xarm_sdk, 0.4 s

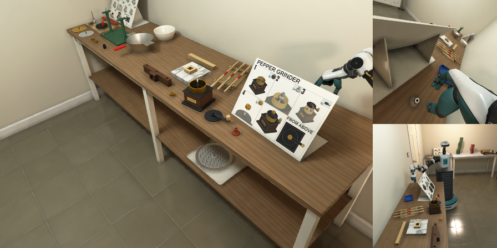R 549 -606 156, 0 0 -100, 100 -1 0, 38, tips 15 20 124, 24 73 125, 6 73 125, -10 40 66, -22 39 60. Base. Camera 355 564 909, 51 -57 -65, -78 -62 -7
arm.set_servo_cartesian([548.9, -605.5, 155.9, -179.8, -0.1, 89.3])
arm.set_gripper_position(337)
arm.move_thumb(14.7, 20.1, 124.3)
arm.move_index(23.7, 73.1, 125.1)
arm.move_middle(6.4, 73.4, 124.9)
arm.move_ring(-10.1, 40.5, 66.0)
arm.move_little(-21.7, 38.7, 59.7)
base.move(0.0, 0.0, 0.0)

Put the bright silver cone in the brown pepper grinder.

arm.set_servo_cartesian([548.8, -606.4, 73.6, -180.1, -0.3, 89.5])
arm.move_thumb(14.8, 19.9, 124.2)
arm.move_index(24.0, 73.9, 124.8)
arm.move_middle(6.3, 73.5, 124.9)
arm.move_little(-21.5, 38.6, 59.7)
base.move(-0.2, -0.2, 0.0)
